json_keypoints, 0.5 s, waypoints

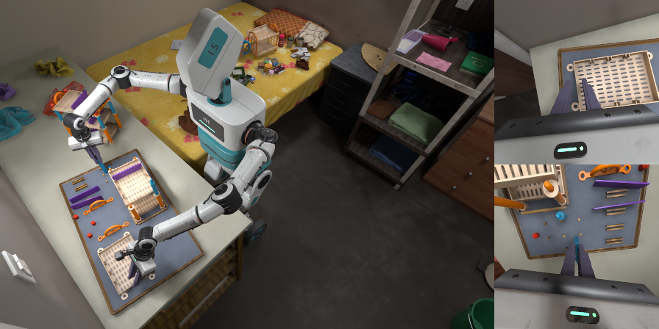R 539 -379 112, 0 0 -100, 91 -41 0, 8. L 720 205 66, 47 -5 -88, -10 -99 0, 27. Base. Camera 650 701 1218, -44 -41 -80, -70 71 3
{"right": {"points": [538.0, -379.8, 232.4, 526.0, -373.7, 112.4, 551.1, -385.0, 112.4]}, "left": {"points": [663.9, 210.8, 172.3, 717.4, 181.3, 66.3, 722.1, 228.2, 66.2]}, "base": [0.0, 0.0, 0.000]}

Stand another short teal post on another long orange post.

{"right": {"points": [524.1, -365.1, 302.4, 515.4, -360.5, 182.4, 533.2, -369.6, 182.4]}, "left": {"points": [663.9, 210.7, 172.6, 717.4, 181.3, 66.6, 722.1, 228.1, 66.5]}, "base": [-0.1, 0.0, 0.000]}
